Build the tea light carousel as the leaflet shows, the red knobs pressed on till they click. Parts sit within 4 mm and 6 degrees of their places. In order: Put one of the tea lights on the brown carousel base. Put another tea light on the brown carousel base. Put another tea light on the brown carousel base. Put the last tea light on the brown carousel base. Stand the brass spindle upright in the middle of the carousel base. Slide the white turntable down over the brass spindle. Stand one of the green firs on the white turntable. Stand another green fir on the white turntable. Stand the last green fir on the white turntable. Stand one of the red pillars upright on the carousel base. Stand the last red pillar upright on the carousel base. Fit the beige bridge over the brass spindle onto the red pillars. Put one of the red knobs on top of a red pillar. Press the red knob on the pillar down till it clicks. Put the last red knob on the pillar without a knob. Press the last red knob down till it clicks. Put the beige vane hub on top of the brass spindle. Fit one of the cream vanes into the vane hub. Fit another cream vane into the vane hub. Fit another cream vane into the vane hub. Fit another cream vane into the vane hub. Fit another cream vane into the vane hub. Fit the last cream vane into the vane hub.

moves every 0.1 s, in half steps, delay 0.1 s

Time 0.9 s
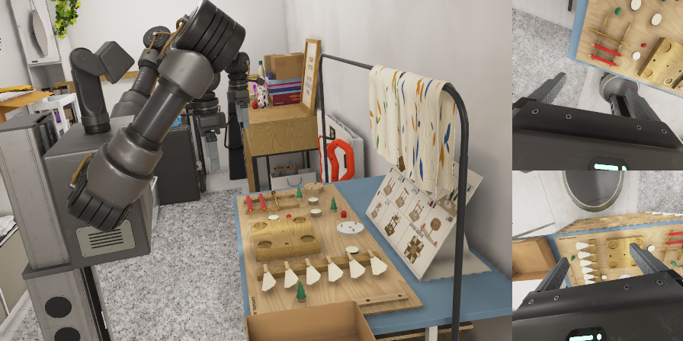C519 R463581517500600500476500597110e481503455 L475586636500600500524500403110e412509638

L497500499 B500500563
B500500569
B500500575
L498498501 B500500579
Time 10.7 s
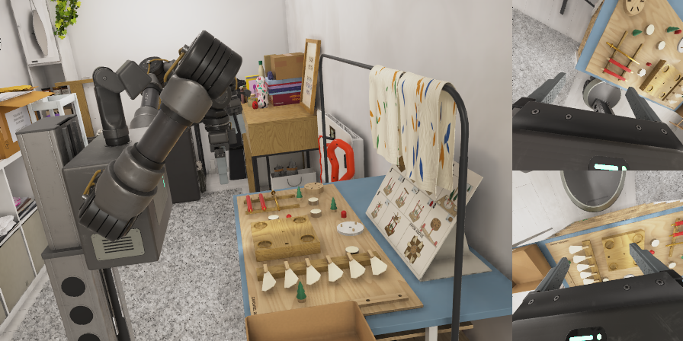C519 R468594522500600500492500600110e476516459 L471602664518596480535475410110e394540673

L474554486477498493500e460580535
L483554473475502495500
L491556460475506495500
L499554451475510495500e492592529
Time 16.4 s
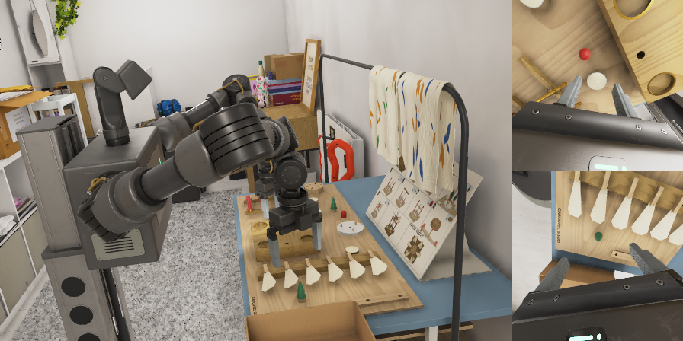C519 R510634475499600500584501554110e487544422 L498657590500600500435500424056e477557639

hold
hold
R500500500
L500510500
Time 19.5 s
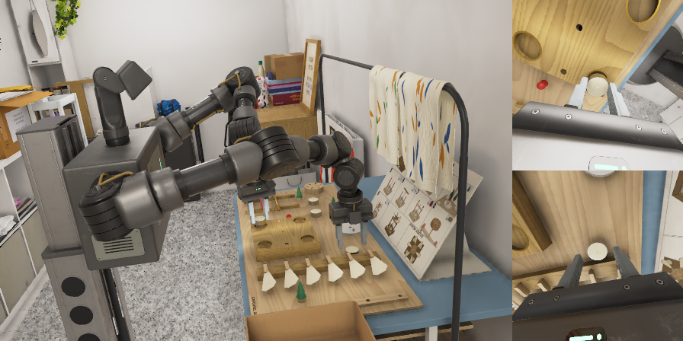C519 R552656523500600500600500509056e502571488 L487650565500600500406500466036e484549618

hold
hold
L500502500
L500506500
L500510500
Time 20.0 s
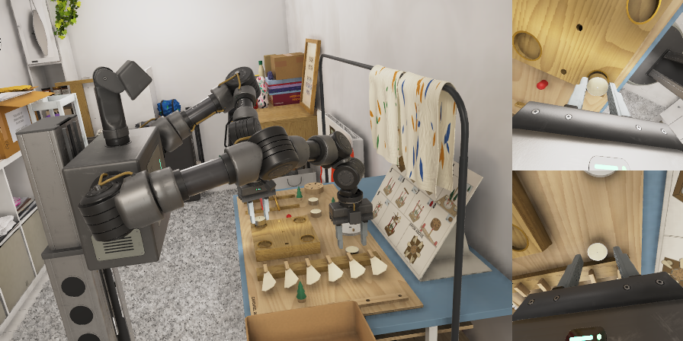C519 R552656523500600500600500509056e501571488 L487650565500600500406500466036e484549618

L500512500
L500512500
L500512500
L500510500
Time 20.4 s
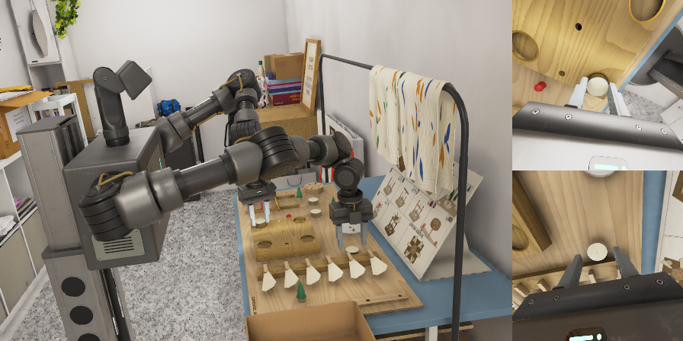C519 R552656523500600500600500509056e501571488 L487653565500600500406500466036e485551617

hold
hold
hold
R499510498
R499520498
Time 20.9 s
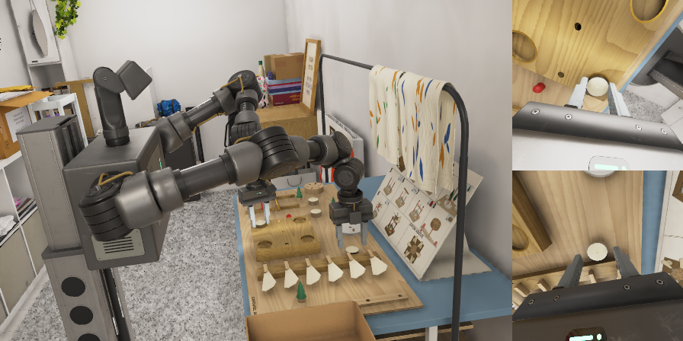C519 R552656523500600500600500509056e502571488 L487653565500600500406500466036e485552617

R500526500
R500522500
R500514500
R500506500
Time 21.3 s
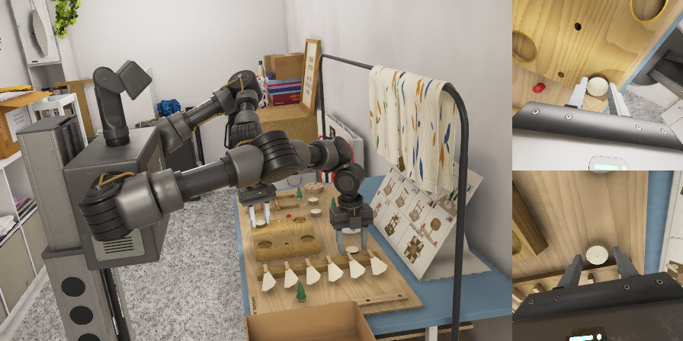C519 R552660523500600500600500509056e502574488 L487653565500600500406500466036e485552617

hold
R500500500500500500477 L500500500500500500514
hold
hold
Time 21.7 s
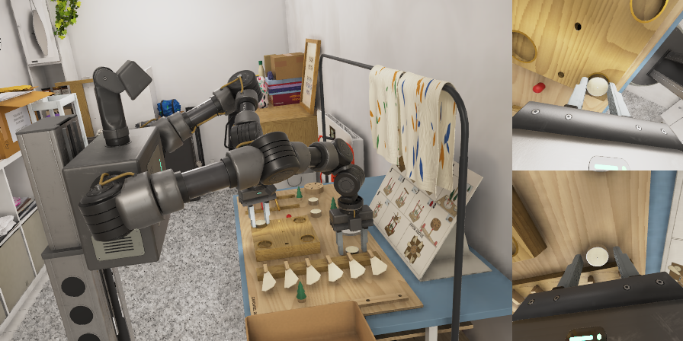C519 R552661523500600500600500509049e502574488 L487653565500600500406500466047e485552617

hold
hold
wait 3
L500480500
R500496500 L505458504502498499500
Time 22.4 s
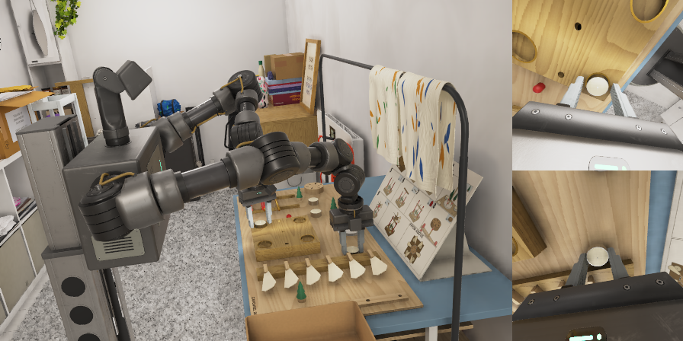C519 R552661523500600500600500509037e502574488 L487652565500600500406500466050e485551618

R498482501 L527434516502486499500
R497464502 L555428531500474500503
R490444504500496500500 L586442549500458500500e470472543
R478432510500488500500 L608470561500450500505e484494534
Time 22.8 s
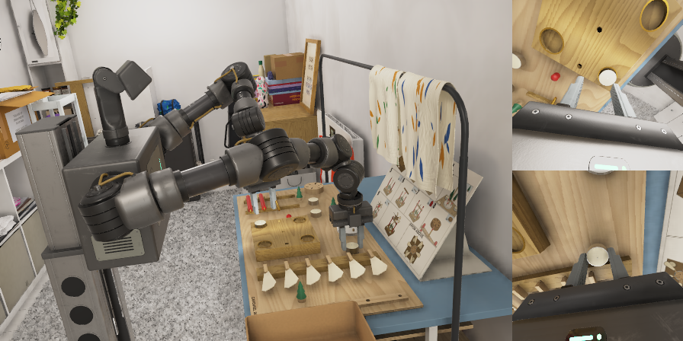C519 R551655523500600500600500509037e501570487 L496640571500600500412500452053e479544623

R449428523500474500500 L617498568500444500500e500516522
R418436536500460500500 L620516568500444500500e511532514
R396454545500448500500 L617532568499446498500e519542504
R389474549499446503500 L610546565501448497500
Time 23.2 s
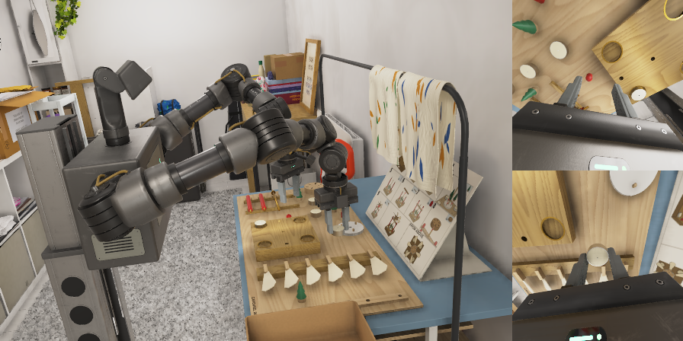C519 R538643529501600500595499533037e500557482 L519642584499600500436499423055e480548626

R402506544499452503500 L595558556501456497500
R423530535499462503500 L577566543502464499500
R454542520501476502500 L548560526502478499500
R478538510 L524548511
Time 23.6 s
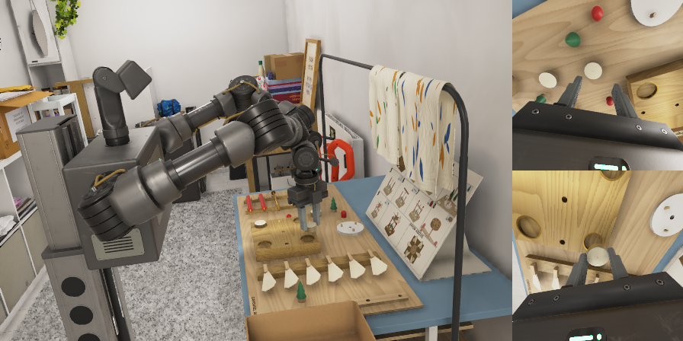C519 R522647536500600500582500557037e499556482 L534653593499600500457500410055e486559624

R496522500 L507526500501498497500
hold
hold
hold
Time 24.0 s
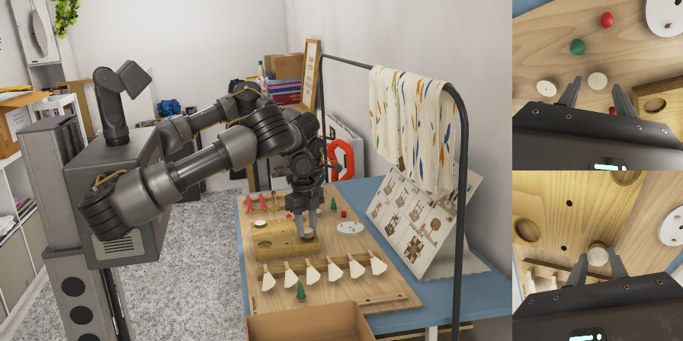C519 R522649536500600500582499557037e500557482 L535656593500600500458500409055e487562624

hold
R500504500
R500508500
R500512500
R500512500
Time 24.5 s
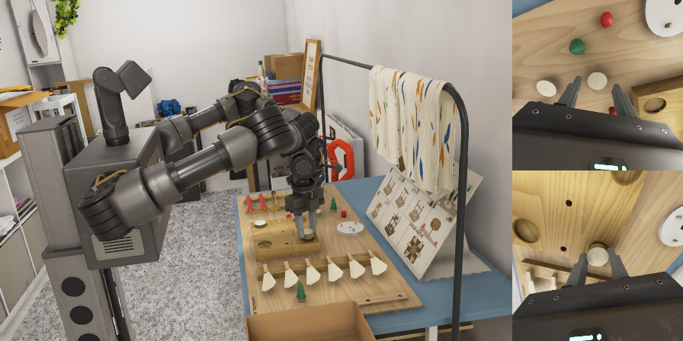C519 R522651536500600500582500557037e500558482 L535656593500600500458500409055e487562624

R500512500
R500512500
R500510500
hold
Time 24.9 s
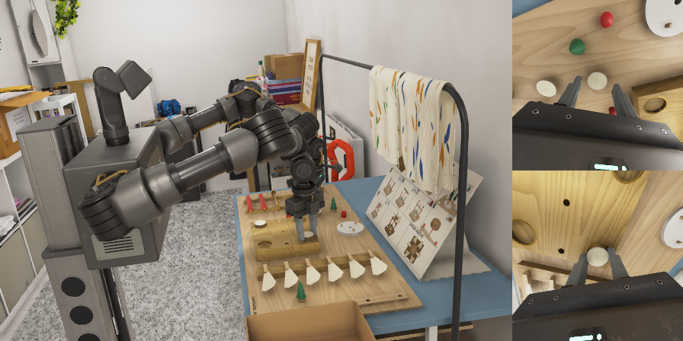C519 R522653536500600500582500557037e500560482 L535656593500600500458500409055e487562624

hold
hold
L500510500
L500520500
L500526500
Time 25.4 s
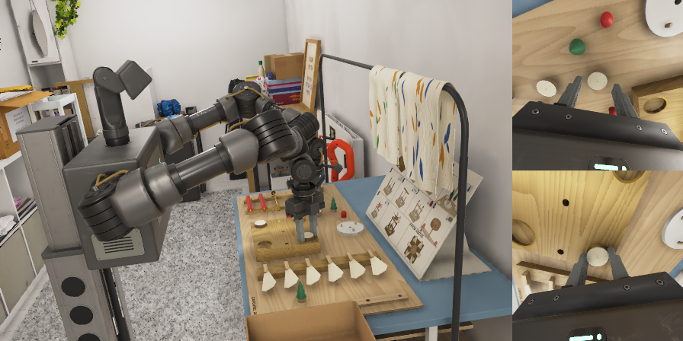C519 R522653536500600500582499557037e500560482 L535657593500600500458500409055e487563624

L500522500
L500514500
hold
hold
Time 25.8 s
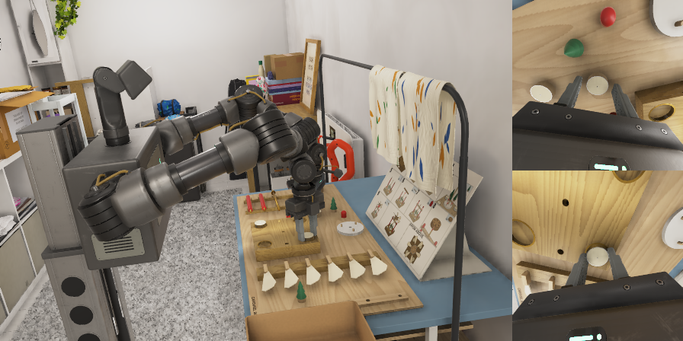C519 R522653536500600500582500557037e500560482 L535661593500600500458500409055e487565624

R500500500500500500513 L500500500500500500478
hold
hold
hold
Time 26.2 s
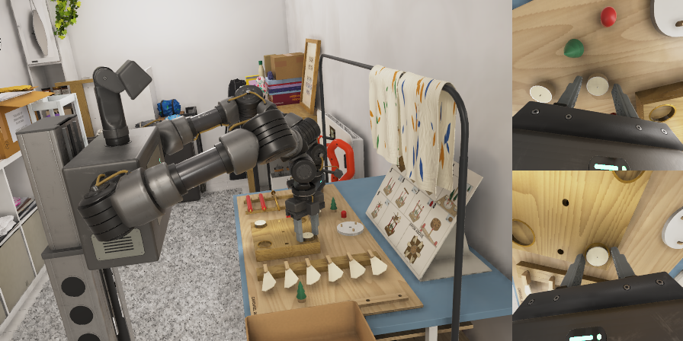C519 R522653536500600500582500557050e500560482 L535661594500600500458500409055e487565624

hold
hold
hold
hold
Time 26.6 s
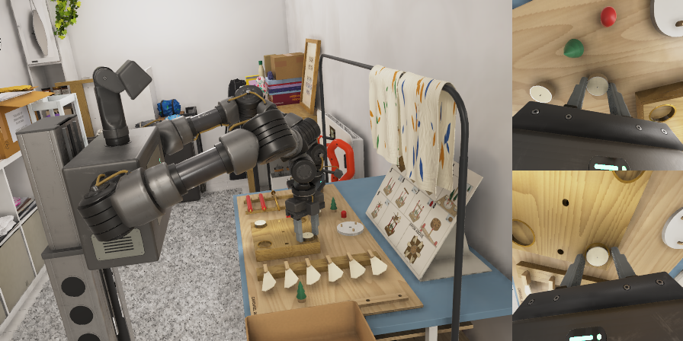C519 R522653536500600500582500557050e500560482 L535661593500600500458500409037e487565624

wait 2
R499480498
R497454495 L500496500
R494426473 L499480498500502500500
R488412444 L495458492500506500500e492466495
R483416406500502500500 L480434468500518500500e487446491
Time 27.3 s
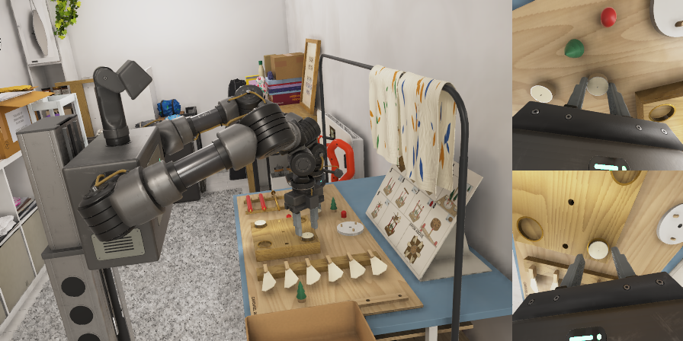C519 R521644533500600500582499557050e499552476 L535659593500600500457500410037e487563624

R476432380500504500500 L462420444500532500500e485434484
R474452362 L446426419500546500500
R472466356498504501500e472466364 L437444405501556502500
R472480356e467476367 L438482407501556502500
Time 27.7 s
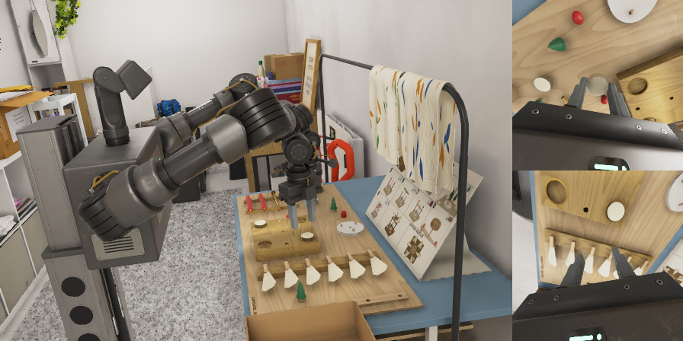C519 R517631510501600501583499556050e495543451 L527645582501600500437500422037e484551619

R472490356499504503500e461488368 L447512420500548500500
R473502365 L466534451500530500500
R476510380 L485536476
R483520418498502501500 L498524497
